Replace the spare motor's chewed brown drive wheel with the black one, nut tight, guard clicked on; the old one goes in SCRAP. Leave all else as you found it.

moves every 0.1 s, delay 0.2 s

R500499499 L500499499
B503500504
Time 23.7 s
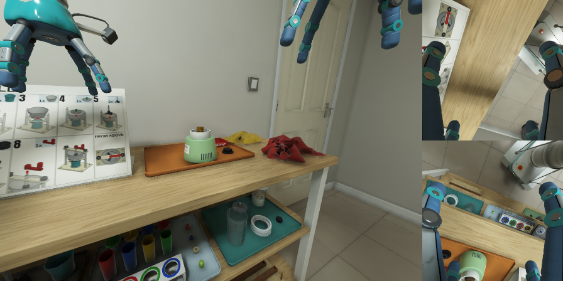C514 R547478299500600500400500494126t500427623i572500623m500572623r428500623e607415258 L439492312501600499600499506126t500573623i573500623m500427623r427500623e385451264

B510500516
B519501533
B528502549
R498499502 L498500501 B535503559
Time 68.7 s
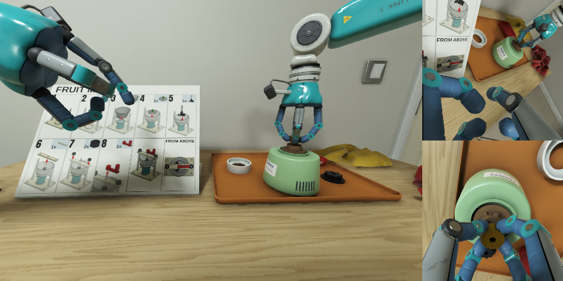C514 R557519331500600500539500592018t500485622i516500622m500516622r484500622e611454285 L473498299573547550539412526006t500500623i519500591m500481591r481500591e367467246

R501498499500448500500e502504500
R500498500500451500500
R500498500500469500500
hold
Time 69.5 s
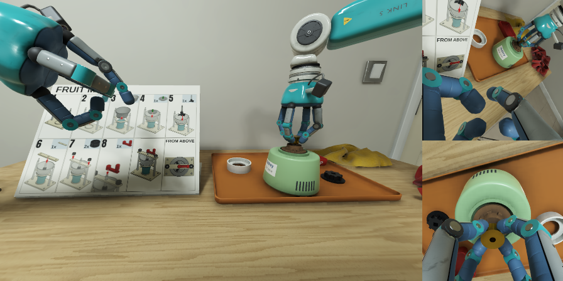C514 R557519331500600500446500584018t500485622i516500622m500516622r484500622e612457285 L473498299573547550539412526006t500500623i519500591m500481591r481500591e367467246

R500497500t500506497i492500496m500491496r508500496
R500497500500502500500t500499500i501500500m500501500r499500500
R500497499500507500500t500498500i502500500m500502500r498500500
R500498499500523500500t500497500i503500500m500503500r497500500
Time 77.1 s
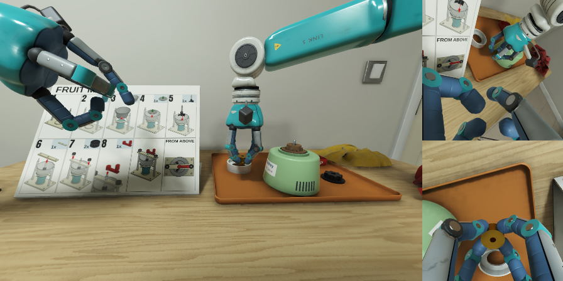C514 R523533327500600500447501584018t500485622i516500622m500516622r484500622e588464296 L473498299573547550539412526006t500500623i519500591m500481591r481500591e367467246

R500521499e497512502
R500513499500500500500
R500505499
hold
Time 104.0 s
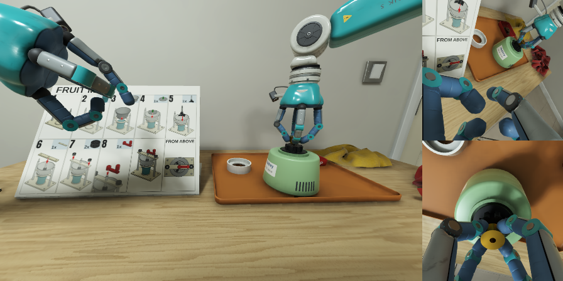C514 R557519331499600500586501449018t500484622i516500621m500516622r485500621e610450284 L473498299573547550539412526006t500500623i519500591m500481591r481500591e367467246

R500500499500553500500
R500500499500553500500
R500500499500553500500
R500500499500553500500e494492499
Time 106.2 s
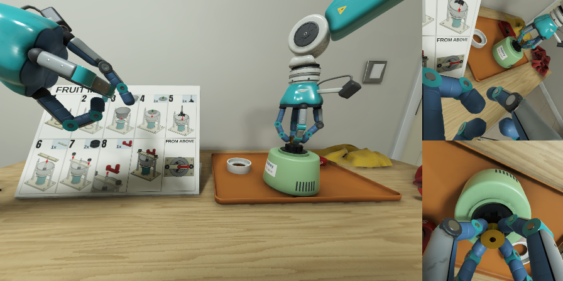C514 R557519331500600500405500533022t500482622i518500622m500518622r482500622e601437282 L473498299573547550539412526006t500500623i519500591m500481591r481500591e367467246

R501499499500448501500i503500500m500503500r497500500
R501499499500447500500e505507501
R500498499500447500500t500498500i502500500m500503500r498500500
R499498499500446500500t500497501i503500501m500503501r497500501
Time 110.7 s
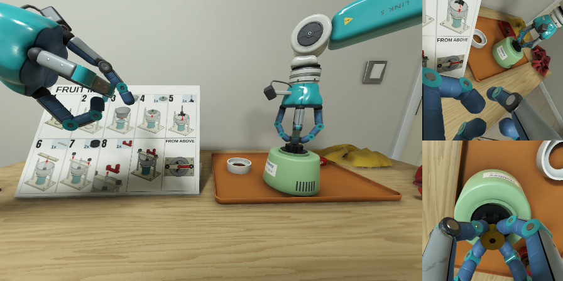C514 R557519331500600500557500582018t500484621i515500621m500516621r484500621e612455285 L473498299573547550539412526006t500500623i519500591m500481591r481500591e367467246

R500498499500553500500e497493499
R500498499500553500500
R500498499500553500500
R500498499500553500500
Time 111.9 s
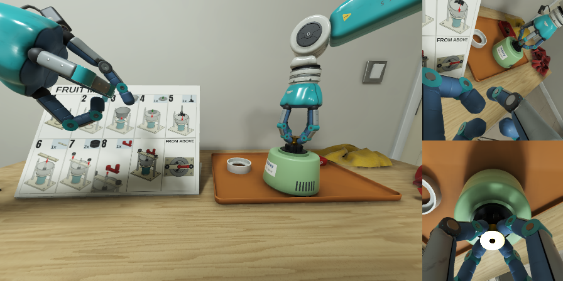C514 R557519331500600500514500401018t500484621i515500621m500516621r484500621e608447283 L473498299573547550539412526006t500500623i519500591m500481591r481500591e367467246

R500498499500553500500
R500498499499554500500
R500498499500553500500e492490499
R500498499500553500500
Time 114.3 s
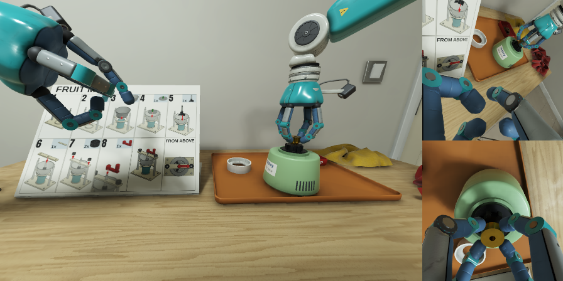C514 R557518331500600500418500443027t500480621i519500622m500520622r480500621e605442283 L473497299573547550539412526006t500500623i519500591m500481591r481500591e367467246

R501499499500446500500t500497501i503500501r497500501e504506501
R500498499500446500500i502500501m500502501
R500498499500446500500i502500501
R500499499500447501500
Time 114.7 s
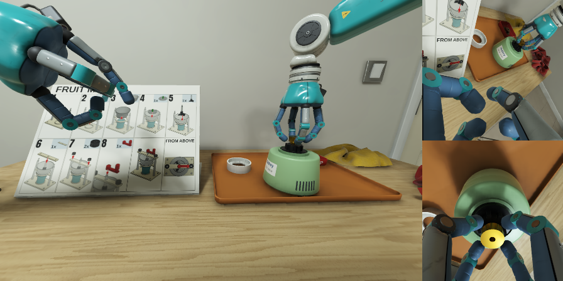C514 R557519331500600500484500401034t500476622i523500623m500523622r476500622e607446283 L473497299573547550539412526006t500500623i519500591m500481591r481500591e367467246

R500499499500447501500i501500500m500501500
R500498499501446500500e502504501
R500498499501446500500
R500499500500447500500
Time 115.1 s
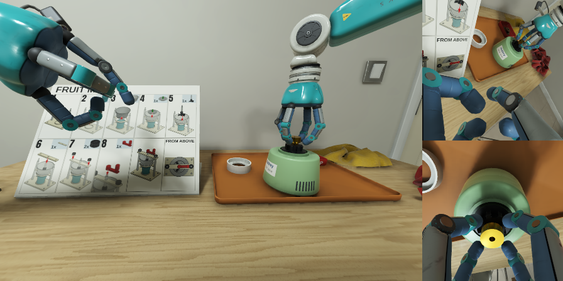C514 R557519331500600500560500420036t500475623i525500623m500525623r476500623e609449284 L473498299573547550539412526006t500500623i519500591m500481591r481500591e367467246

R500500499500447500500
R500498499500446500500
R500498499500446500500e502504500
R500498500500447501500
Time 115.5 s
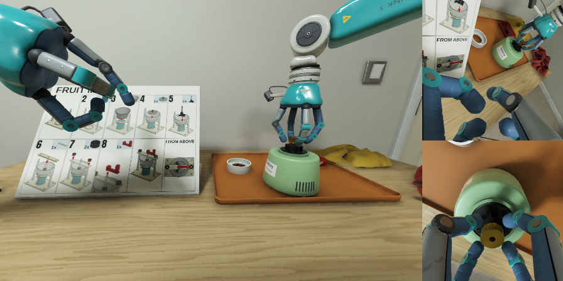C514 R557519331500600500599500488036t500475623i525500623m500525623r476500623e610452284 L473498299573547550539412526006t500500623i519500591m500481591r481500591e367468246

R500499500500446500500
R500499499500446500500
R500499499500446500500
R500499499500447500500e500503501
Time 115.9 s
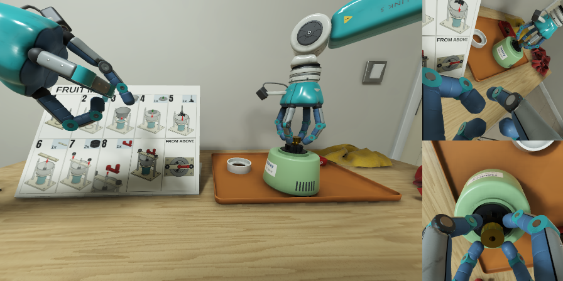C514 R557519331500600500577500564036t500475623i525500623m500525623r476500623e611454285 L473498299573547550539412526006t500500623i519500591m500481591r481500591e367467246

R500498499500447500500
R500498499500446500500
R500499499500446500500
R500499499500450500500
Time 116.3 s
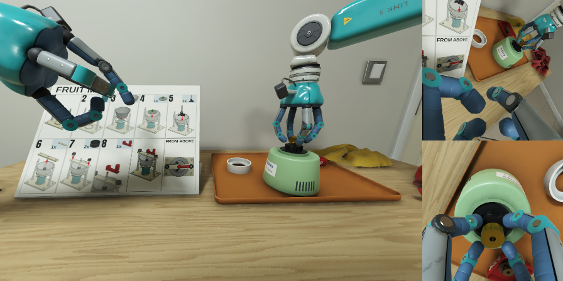C514 R557519331500600500508500600036t500475623i525500623m500525623r476500623e612456285 L473498299573547550539412526006t500500623i519500591m500481591r481500591e367467246

R500498499500469500500
R500498499500489500500
hold
hold
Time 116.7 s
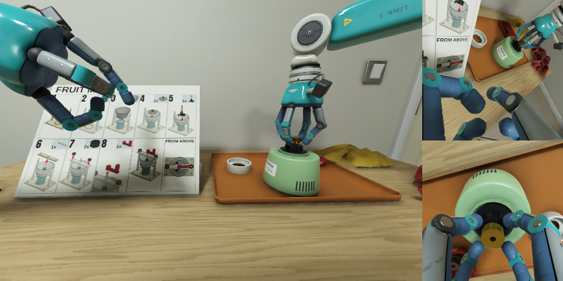C514 R557519331500600500444500583036t500475623i525500623m500525623r476500623e613459285 L473498299573547550539412526006t500500623i519500591m500481591r481500591e367467246

Rt500504500i496500500m500496500r503500500
R500499500t500511500i489500500m500489500r511500500
R500499500500501500500t500505498i491500497m500492497r508500498
R500499499500502500500t500502500i497500500m500498500r502500500
R500499499500505500500i499500500m500495500r504500500
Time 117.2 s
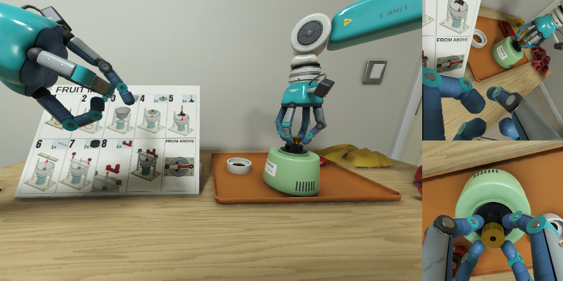C514 R557519331500600500443500582025t500481623i520500624m500520623r480500623e612459285 L473498299573547550539412526006t500500623i519500591m500481591r481500591e367467246

R500500499500511500500t500509497i488500495m500488495r511500495e500497499
R500500499500527500500t500517492i476500487m500477487r523500487
R500499499500544500500t500519490i473500484m500475484r525500484
R500499499500551500500t500514492i479500488m500480488r520500488
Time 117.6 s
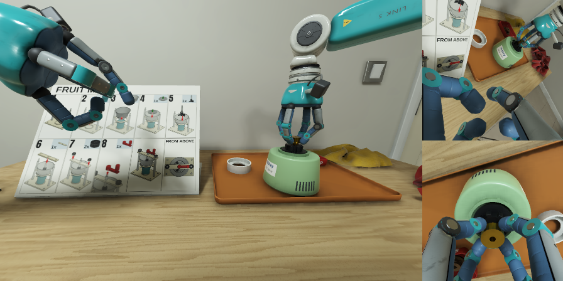C514 R557519331500600500451500587021t500482623i518500623m500517623r483500623e612458285 L473498299573547550539412526006t500500623i519500591m500481591r481500591e367467246

R500498499500553500500e499494499
R500498499500553500500t500514493
R500498499501553500500
R500498499501553500500e498493499
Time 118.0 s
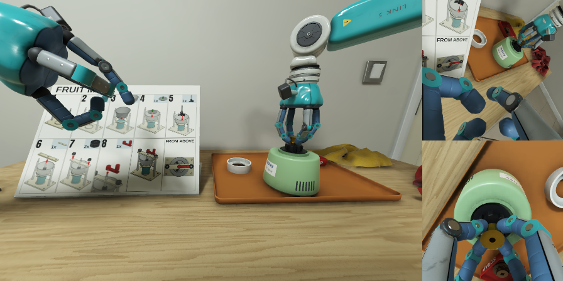C514 R557519331500600500520500598018t500484622i516500622m500516622r484500622e612457285 L473498299573547550539412526006t500500623i519500591m500481591r481500591e367467246

R500498499500553500500
R500498499500553500500
R500498499500554500500
R500498499500553500500e496491499
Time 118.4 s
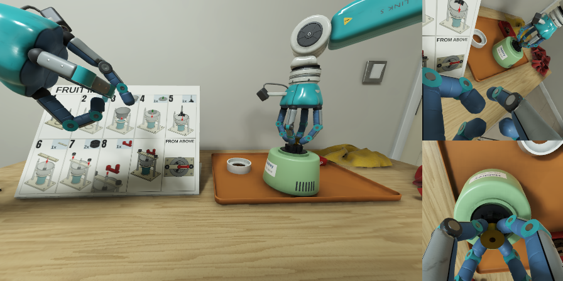C514 R557519331500600500584500555018t500484622i516500622m500516622r484500622e611454285 L473498299573547550539412526006t500500623i519500591m500481591r481500591e367468246

R500499499500553500500
R500498499500553499500
R500498499500553500500
R500499500500554500500
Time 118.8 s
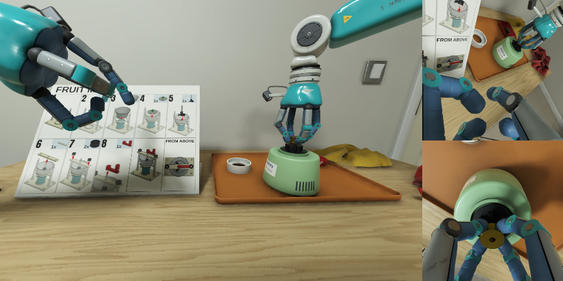C514 R557519331500600500597500478018t500484622i516500622m500516622r484500622e610451284 L473498299573547550539412526006t500500623i519500591m500481591r481500591e367467246

R500498500500554500500
R500498500500553500500e495491499
R500499500500553500500
R500499499500553499500t500516491i477501486m499478487r523501487
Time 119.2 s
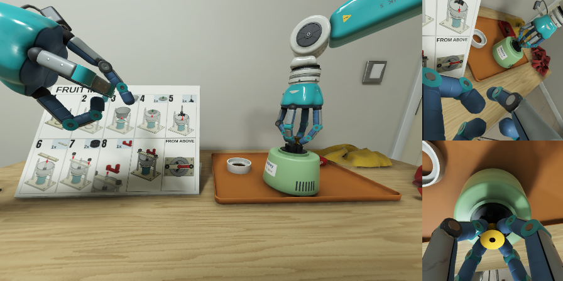C514 R557519331500600500552500414018t500484622i516500622m500516622r484500622e609449284 L473498299573547550539412526006t500500623i519500591m500481591r481500591e367467246

R500498499500553499500t500518489i474501483m499475484r525501484
R500498500500553500500t500517490i476501485m499477486r523501486
R500499500500553500500t500514492i480501488m499481489r520501489e495491498
R500498499500553500500i480501488m499481489r520501489
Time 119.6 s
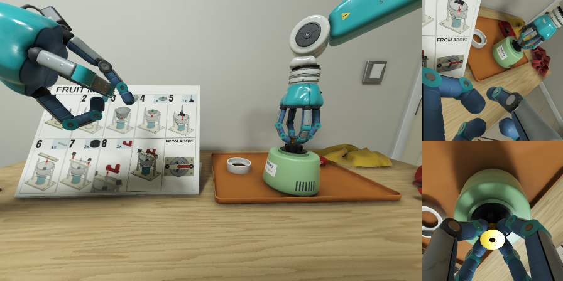C514 R557519331500600500475500403018t500484622i516500622m500515622r484500622e607446283 L473498299573547550539412526006t500500623i519500591m500481591r481500591e367467246

R500498499500553500500t500516491i477501486m499478487r522501487
R501499499500553500500t500514492i480501488m499481489r520501489
R500499499500553500500i480501488m499481489r520501489e492489498
R500498499500554500500i480501488m499481489r520501489
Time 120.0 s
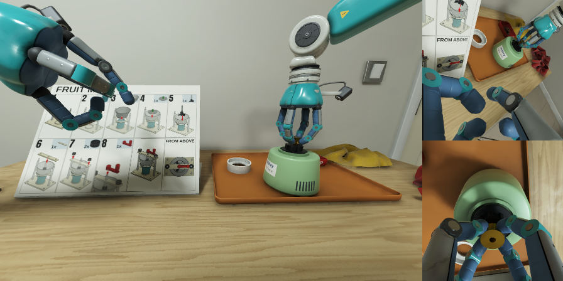C514 R557519331500600500413500450018t500484622i516500622m500516622r484500622e605442283 L473498299573547550539412526006t500500623i519500591m500481591r481500591e367467246

R501499499500550500500i480501488m499481489r520501489
R501499499500531500500i480501488m499481489r520501489
Ri480501488m499481489r520501489
Ri480501488m499481489r520501489
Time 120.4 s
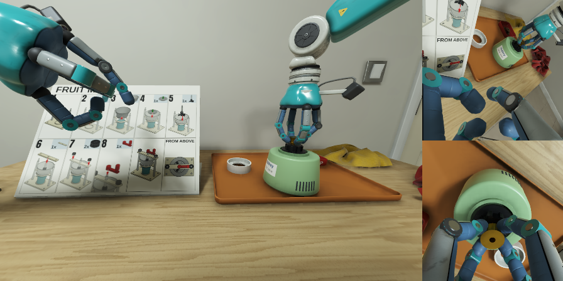C514 R557519331500600500405500531018t500484622i516500622m500516622r484500622e602437282 L473498299573547550539412526006t500500623i519500591m500481591r481500591e367467246

Ri480501488m499481489r520501489
R500498499t500511494i484501492m499485492r515501492
Rt500504499i494500498m500495498r505500498
R500497499500499500500t500499500i501500500m500501500r499500500
R500497499500498500500t500498500i502500500m500502500r498500500
R500498499500494500500t500497500i503500500m500503500r497500500
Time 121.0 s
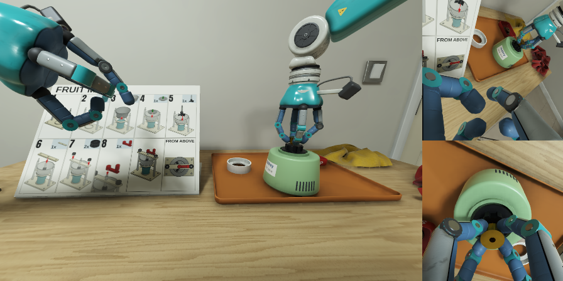C514 R557519331500600500406500534020t500483623i517500623m500516622r483500622e601437282 L473498299573547550539412526006t500500623i519500591m500481591r481500591e367467246

R500498499500476500500t500496500i504500500m500504500r496500500
R500498499500457500500t500494500i506500500m500506500r494500500
R501499499500448500500
R500499499500446500500
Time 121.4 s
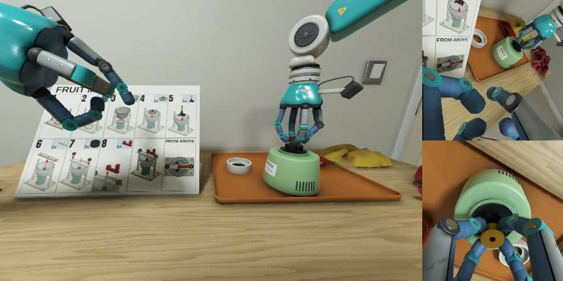C514 R557519331500600500402500518026t500480623i519500623m500519623r481500622e602438282 L473498299573547550539412526006t500500623i519500591m500481591r481500591e367467246

R500498499500446500500i502500500
R500498500500447501500
R500499499500447501500m500501501r499500501e504506501
R500499499500446500500
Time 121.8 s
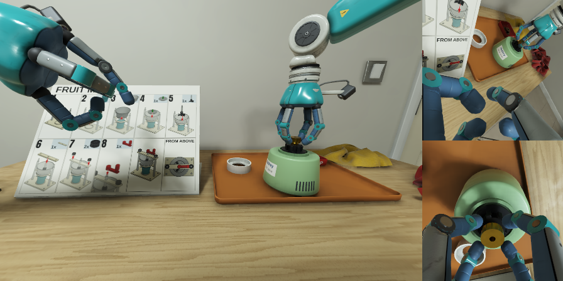C514 R557519331500600500418500442035t500476623i524500623m500524623r476500623e606443283 L473498299573547550539412526006t500500623i519500591m500481591r481500591e367467246

R500498499501446500500
R500499499500447500500
R501499499500447500500
R500499500500446500500
